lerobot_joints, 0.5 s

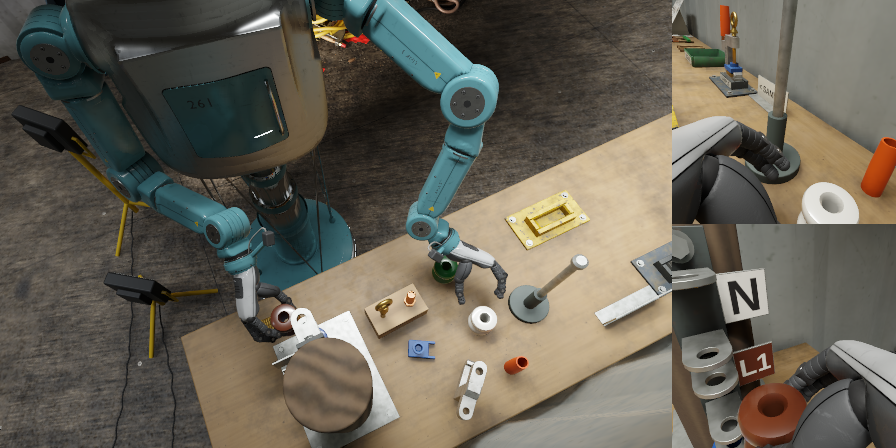R joints 13 5 -43 99 -23 -60 100, 478 6 170, 39 57 -72, 83 -56 0, 39, tips 15 20 124, 20 70 125, 4 77 125. L joints 66 43 -130 79 6 -65 -154, 499 434 72, 73 -3 -68, -5 -100 0, 70, tips 15 -5 125, 21 -89 125, 4 -90 125. Torso joints 473. Base. Camera 717 131 1050, -43 2 -90, 21 97 -8
{"right_j1.pos": 13.0, "right_j2.pos": 5.3, "right_j3.pos": -43.5, "right_j4.pos": 99.2, "right_j5.pos": -22.8, "right_j6.pos": -59.8, "right_j7.pos": 100.4, "right_grip.pos": 40, "right_thumb_x.pos": 15.0, "right_thumb_y.pos": 19.6, "right_thumb_z.pos": 124.2, "right_index_x.pos": 20.3, "right_index_y.pos": 70.2, "right_index_z.pos": 125.4, "right_middle_x.pos": 4.5, "right_middle_y.pos": 76.6, "right_middle_z.pos": 125.0, "left_j1.pos": 66.2, "left_j2.pos": 43.0, "left_j3.pos": -130.2, "left_j4.pos": 78.7, "left_j5.pos": 5.8, "left_j6.pos": -65.3, "left_j7.pos": -153.9, "left_grip.pos": 73, "left_thumb_x.pos": 14.9, "left_thumb_y.pos": -4.8, "left_thumb_z.pos": 124.5, "left_index_x.pos": 21.2, "left_index_y.pos": -89.1, "left_index_z.pos": 125.5, "left_middle_x.pos": 4.4, "left_middle_y.pos": -89.7, "left_middle_z.pos": 125.3, "t1.pos": 473.0, "forward.pos": 0.0, "left.pos": 0.0, "turn_left.pos": 0.0}

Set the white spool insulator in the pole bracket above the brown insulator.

{"right_j1.pos": 18.4, "right_j2.pos": -1.5, "right_j3.pos": -43.9, "right_j4.pos": 89.0, "right_j5.pos": -25.4, "right_j6.pos": -58.2, "right_j7.pos": 101.0, "right_grip.pos": 25, "right_thumb_x.pos": 17.4, "right_thumb_y.pos": 47.5, "right_thumb_z.pos": 117.1, "right_index_x.pos": 20.1, "right_index_y.pos": 53.4, "right_index_z.pos": 121.1, "right_middle_x.pos": 4.5, "right_middle_y.pos": 66.9, "right_middle_z.pos": 123.0, "left_j1.pos": 58.8, "left_j2.pos": 31.4, "left_j3.pos": -127.8, "left_j4.pos": 54.1, "left_j5.pos": 9.6, "left_j6.pos": -53.4, "left_j7.pos": -154.8, "left_grip.pos": 56, "left_thumb_x.pos": 15.1, "left_thumb_y.pos": -12.6, "left_thumb_z.pos": 124.5, "left_index_x.pos": 21.1, "left_index_y.pos": -80.0, "left_index_z.pos": 125.5, "left_middle_x.pos": 4.5, "left_middle_y.pos": -80.3, "left_middle_z.pos": 125.3, "t1.pos": 473.1, "forward.pos": 0.0, "left.pos": 0.0, "turn_left.pos": 0.0}
